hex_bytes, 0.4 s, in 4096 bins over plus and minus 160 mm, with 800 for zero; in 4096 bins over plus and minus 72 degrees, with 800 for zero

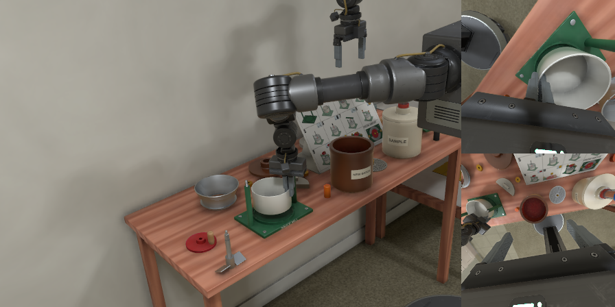R 357 449 1586, 0 100 0, 78 0 63, 110. L 107 804 1352, 0 100 -1, -92 0 39, 4. Base. Camera 1707, -5 43 90, 99 11 0

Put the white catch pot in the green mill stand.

8008008008008008000008047FD8A3800800800FDD800800800
